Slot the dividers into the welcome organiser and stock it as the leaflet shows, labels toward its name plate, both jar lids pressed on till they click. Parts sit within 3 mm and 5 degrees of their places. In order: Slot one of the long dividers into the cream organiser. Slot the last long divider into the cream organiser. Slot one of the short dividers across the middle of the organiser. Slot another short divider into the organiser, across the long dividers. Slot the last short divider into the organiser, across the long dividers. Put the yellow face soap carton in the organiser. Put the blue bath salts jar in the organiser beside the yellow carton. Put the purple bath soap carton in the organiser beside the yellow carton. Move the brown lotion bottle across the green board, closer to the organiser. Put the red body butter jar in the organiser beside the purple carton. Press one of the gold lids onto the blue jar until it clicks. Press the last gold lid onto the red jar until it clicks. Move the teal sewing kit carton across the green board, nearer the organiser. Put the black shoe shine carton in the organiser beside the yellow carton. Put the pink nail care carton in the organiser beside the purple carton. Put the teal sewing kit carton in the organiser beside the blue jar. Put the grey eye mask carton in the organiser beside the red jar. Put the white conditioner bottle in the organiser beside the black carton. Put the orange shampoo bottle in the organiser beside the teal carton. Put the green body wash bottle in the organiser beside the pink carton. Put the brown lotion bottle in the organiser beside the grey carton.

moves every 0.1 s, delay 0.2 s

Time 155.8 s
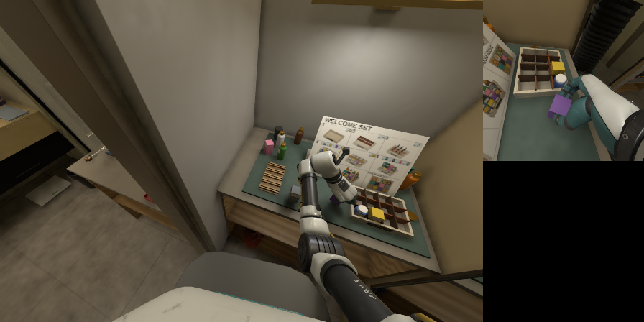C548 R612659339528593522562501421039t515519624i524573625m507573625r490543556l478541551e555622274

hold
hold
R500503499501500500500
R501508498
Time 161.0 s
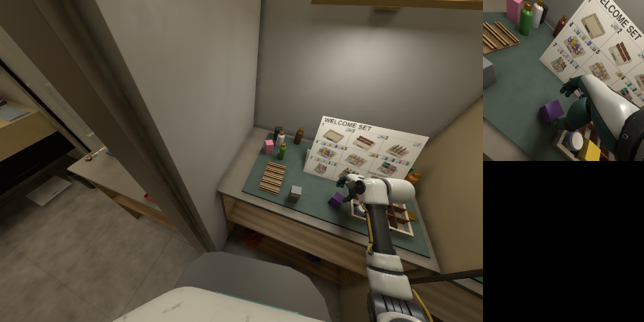C548 R612655340494600501505499600057t515510625i524583626m507583626r490540566l479539559e589625243

R499502499500472497500
R499501499501473497500
R499502499501473498500
R499502499501474498500
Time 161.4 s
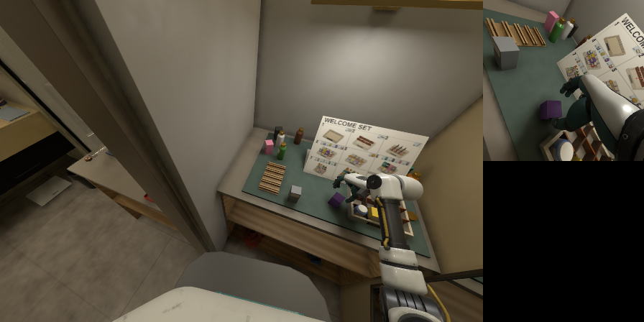C548 R612656340497600499472500596057t515510625i524583626m507583626r490540566l479539559e593622245

R499501499501479499500
R498500499501484499500
R499499499501491499500
hold
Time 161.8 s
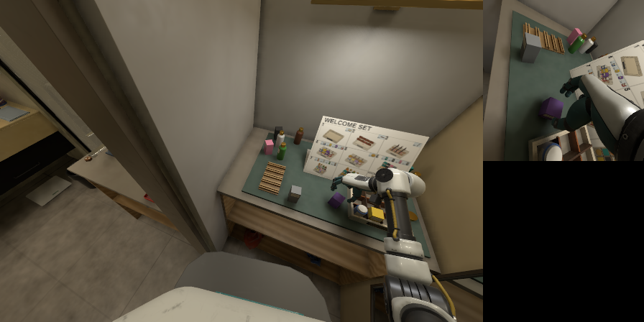C548 R612657340499600500443499582057t515510625i524583626m507583626r490540566l479539559e596619249

R499498500500499500500
hold
hold
hold
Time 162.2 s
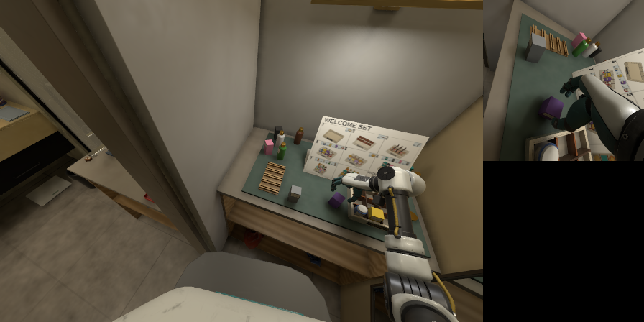C548 R612657340500600501438499578057t515510625i524583626m507583626r490540566l479539559e596618251

R498507498500498500500
R497515498500496500500
R498518498
R499515499
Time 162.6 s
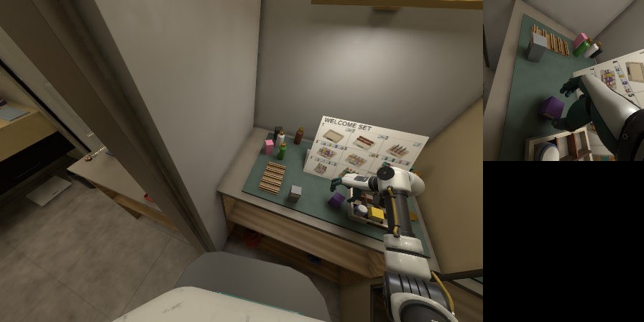C548 R612659340500600501436499577057t515510625i524583626m507583626r490540566l479539559e596618251

R499509499
hold
hold
hold
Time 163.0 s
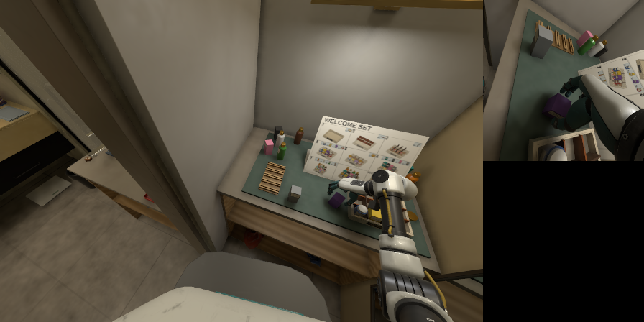C548 R612665340500600501435499576057t515510625i524583626m507583626r490540566l479539559e594619252

Rt500505500i499495500m500494500
hold
Ri500495500m500494500
Rt500504500i500495500m500494500
Rt500504500i500494500m500494500
Rt500504500i500494500m500494500
